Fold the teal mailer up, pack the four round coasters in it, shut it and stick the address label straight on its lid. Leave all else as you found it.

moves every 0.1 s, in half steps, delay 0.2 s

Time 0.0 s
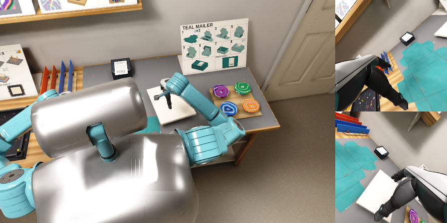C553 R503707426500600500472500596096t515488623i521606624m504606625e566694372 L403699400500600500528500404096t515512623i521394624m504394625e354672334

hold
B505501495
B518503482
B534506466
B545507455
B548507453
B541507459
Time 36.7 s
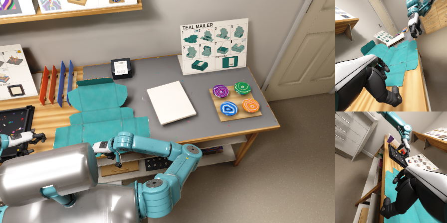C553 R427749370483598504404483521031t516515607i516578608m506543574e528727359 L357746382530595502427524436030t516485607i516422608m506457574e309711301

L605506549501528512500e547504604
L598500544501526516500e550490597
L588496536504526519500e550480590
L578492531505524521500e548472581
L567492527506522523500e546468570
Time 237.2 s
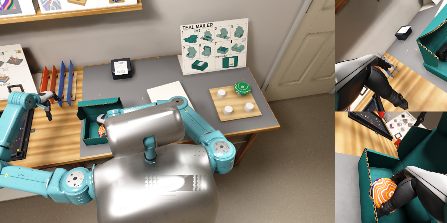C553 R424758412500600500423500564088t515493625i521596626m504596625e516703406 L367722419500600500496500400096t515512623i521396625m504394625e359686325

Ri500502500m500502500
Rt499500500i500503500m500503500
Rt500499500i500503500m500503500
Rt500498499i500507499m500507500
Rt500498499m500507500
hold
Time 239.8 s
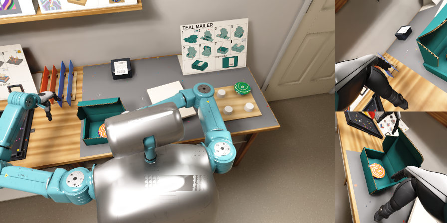C553 R466735401499600501432499574096t515488623i521606624m504606626e552693416 L367722419500600500496500400096t515512623i521396625m504394625e359686324

R621504567499518498500e638494468
R620502568499518498500e636492455
R620502568499518498500e628490443
R620500568501518497500e620488434
R620502568502518499500e607488426
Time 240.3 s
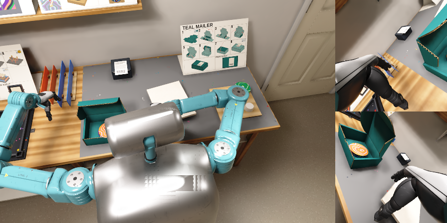C553 R498735417499600500445500583096t515488623i521606624m504606626e588691407 L367722419500600500496500400096t515512623i521396625m504394625e359686324

R618500569500518500500
R618500569500518500500
R619500571500518500500
R621502570499518498500
R620500568500518500500
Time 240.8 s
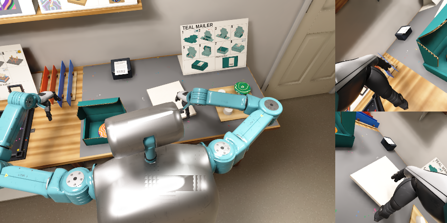C553 R533735437499600500460500592096t515488623i521606624m504606626e611689387 L367722419500600500496500400096t515512623i521396625m504394625e359686324

R618500569502518499500
R618502569502518499500
R618502569500518500500
R617500567500518500500
R616502566502518499500
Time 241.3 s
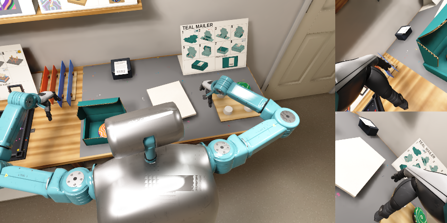C553 R561735453500600500474500597096t515488623i521606624m504606626e618687376 L367722419500600500496500400096t515512623i521396625m504394625e359686324

R612506564502518499500
R606512563502516499500e493498515
R603516560502516499500
R603516560502516499500
R601518559501516497500
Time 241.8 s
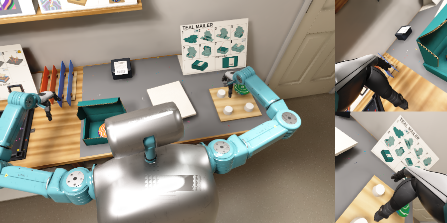C553 R593737472499600500491500600096t515488623i521606624m504606626e617687378 L367722419500600500496500400096t515512623i521396625m504394625e359686325

R600518560501518497500
R576522547502514499500
R538528523
R509524506
R498516501
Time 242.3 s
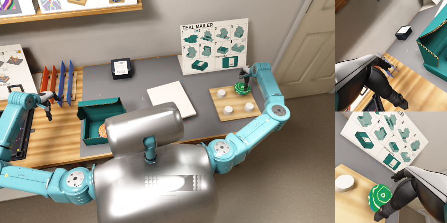C553 R614742484499600500503500600096t515488623i521606624m504606626e610690388 L367722419500600500496500400096t515512623i521396625m504394625e359686325

R497508499
hold
hold
hold
hold
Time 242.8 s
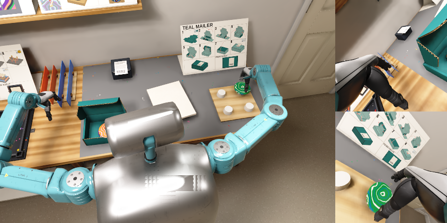C553 R614745484500600500503500600096t515488623i521606624m504606626e610691388 L367722419500600500496500400096t515512623i521396625m504394625e359686325

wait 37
R502520503
R505536504
R504538502
R501526502
R500524500
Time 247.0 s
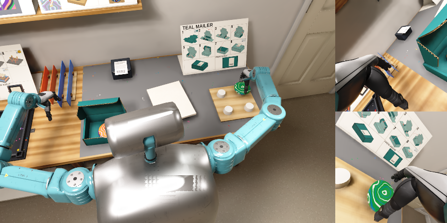C553 R615750484500600500503500600096t515488623i521606624m504606626e609693389 L367722419500600500496500400096t515512623i521396625m504394625e359686325

R500522500
R500514500
hold
hold
hold
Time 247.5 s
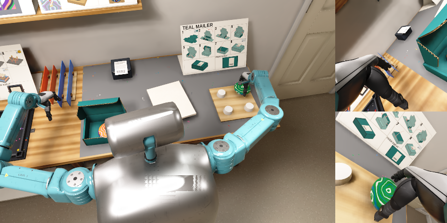C553 R615755484500600500503500600096t515488623i521605624m504606626e609695390 L367722419500600500496500400096t515512623i521396625m504394625e359686325

R500500500
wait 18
Rt500505501i500499500m500499499
Rt500510502i500494501m500493500
Rt500509501i500493501m500488500
Rt500501500i500493500m500494500
Rt500502501i500498501m500499500
Rt501520502i500490502m500497500
Rt501538501i499480503m500490501
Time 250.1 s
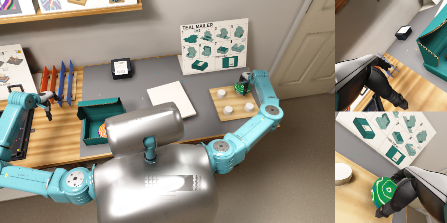C553 R615755484500600500503500600092t515492624i521599625m504599625e609695389 L367722419500600500496500400096t515512623i521396625m504394625e359686325

Rt502545498i499472502m500486500
Rm501485500
R500494500i499471501
R500484500
R496460498
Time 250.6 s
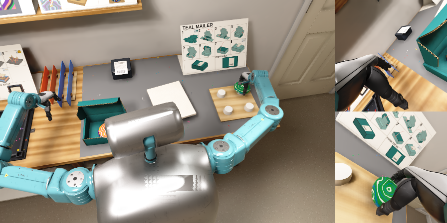C553 R615754484500600500502500600087t515497625i521599626m504599625e609695389 L367722419500600500496500400096t515512623i521396625m504394625e359686325

R487436492500498500500e515470490
R456436475500494500500
R419452454500488500500
R397466440498484501500
R391468437498482501500
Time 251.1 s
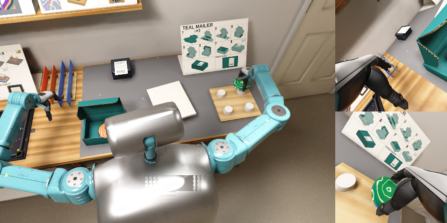C553 R603741478500600501497499600087t515497625i522599626m504598626e614689383 L367722419500600500496500400096t515512623i521396625m504394625e359686325

R388472436498482501500
R388478436498482501500
R387486435498482501500
R387492435498482501500
R385496436498482501500
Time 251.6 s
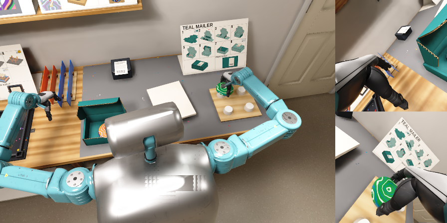C553 R577735462500600500483500598087t515497625i522599626m504598625e619687376 L367722419500600500496500400096t515512623i521396625m504394625e359686325

R385500436498482501500e493500515
R387500435498482501500e487498524
R389498434500484500500e481502532
R387500435500484500500e472508544
R388500436498482501500e463508552
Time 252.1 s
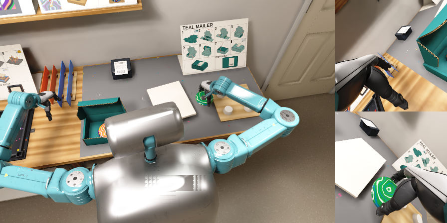C553 R547735445500600500468500595087t515497625i522599626m504598626e616687380 L367722419500600500496500400096t515512623i521396625m504394625e359686324

R388498436498482501500e454508561
R388498436498484501500e440510568
R387500435498484501500e428512572
R387498435500482500500e416512572
R389500434500482500500e405512570
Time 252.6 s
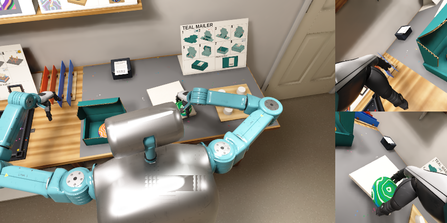C553 R515735426500600500452500588087t515497625i522599626m504598626e602690397 L367722419500600500496500400096t515512623i521396625m504394625e359686325

R388500436498484501500e395510566
R388500436498484501500e383508559
R390498435500484500500e376506549
R390498435501482502500t503543497i498472501e371504535
R388498436501482502500e371504524
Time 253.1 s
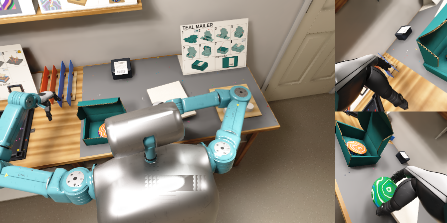C553 R488735411500600500441501581087t515497625i522599626m504598626e573692413 L367722419500600500496500400096t515512623i521396625m504394625e359686325

R387500449500484500500e374504511
R388502468500486500500e386502501
R391504490499486503500e403502494
R396506508499488503500e418502491
R399506519499490503500e425500486
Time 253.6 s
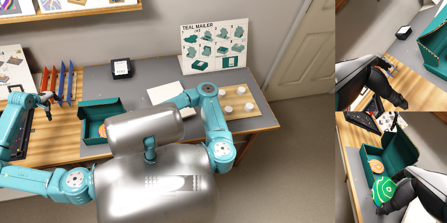C553 R459735400500600500430500572087t516497625i521599625m504598625e542693416 L367722419500600500496500400096t515512623i521396625m504394625e359686325

R398504522501490502500
R398504522501488502500
R399506523501488502500
R430504519
R470502509
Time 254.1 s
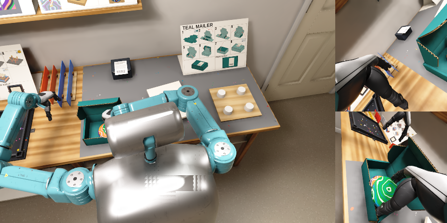C553 R432737405501600499424501565087t516497625i521599625m504598625e521693410 L367722419500600500496500400096t515512623i521396625m504394625e359686325

R496500505
hold
hold
hold
hold
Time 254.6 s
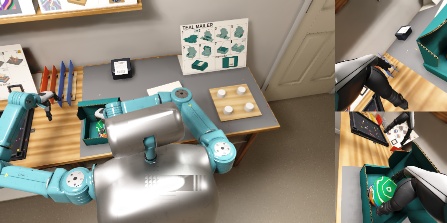C553 R428737406500600500423500564087t516497625i521599625m504598625e519693409 L367722419500600500496500400096t515512623i521396625m504394625e359686325

Rt501542497i499472501
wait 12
R487518516
R477540530
R479556529
R489556520
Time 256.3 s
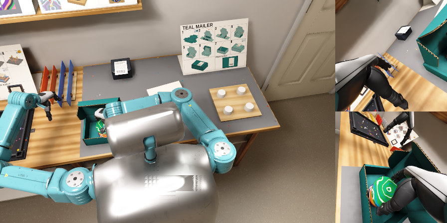C553 R426741409500600500423500564087t515497625i521599625m504598625e517695408 L367722419500600500496500400096t515512623i521396625m504394625e359686325

R495552511e498520494
R499544506
R499530503
R500518500
R500514500
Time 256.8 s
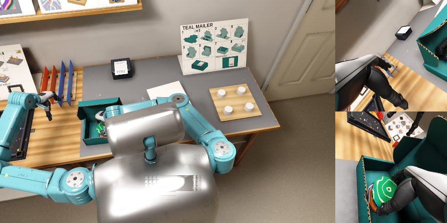C553 R424753412500600500423500564087t515497625i521599625m504598625e516701406 L367722419500600500496500400096t515512623i521396625m504394625e359686324

R500512500t500542498
hold
R500502500
hold
hold
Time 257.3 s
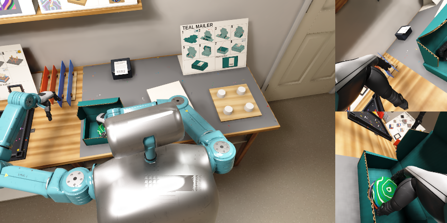C553 R424756412500600500423500564087t514497625i521599625m504598625e516702406 L367722419500600500496500400096t515512623i521396625m504394625e359686325

hold
hold
Rt503543498
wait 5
Rt504543498m500485500
hold
hold
Rt502532500i499479502m500489500
Rt500511501i500493501m500496500
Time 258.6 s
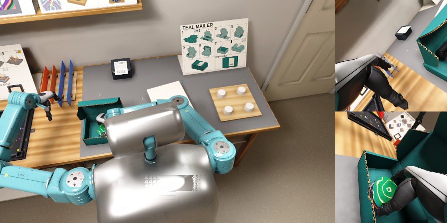C553 R424756412500600500423500564087t515496625i521599625m503598626e516702406 L367722419500600500496500400096t515512623i521396625m504394625e359686325

Rt499500500i500501500m500501500
Rt499499500i500501500m500502500
Rt499499500i500502500m500502500
Rt500499500i500502500m500502500
Rt500496499i500505499m500506500
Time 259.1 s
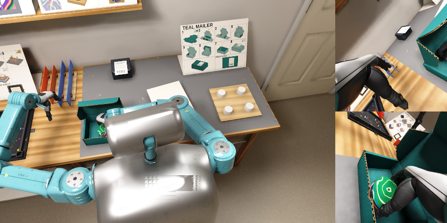C553 R424756412500600500423500564092t514494624i521601625m503600626e516702406 L367722419500600500496500400096t515512623i521396625m504394625e359686325

Rt501495499m501505500
Rm501504500
hold
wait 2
R500496500
R500474500
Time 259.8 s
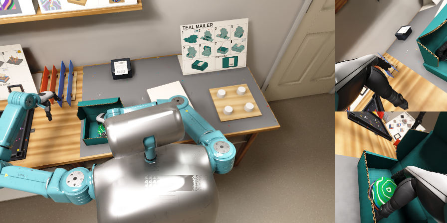C553 R424756412500600500423500564096t515488623i521606624m504606626e516702406 L367722419500600500496500400096t515512623i521396625m504394625e359686325

R502450496
R513430486
R525424473
R550432460e535462522
R575450453e553470527
